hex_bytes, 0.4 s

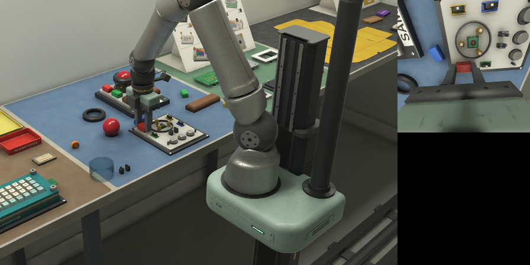R -149 854 1510, 0 100 0, 70 0 -71, 35. Base. Camera 883, 2 50 87, 100 -3 0

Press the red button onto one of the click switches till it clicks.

800800800800800800971800800800
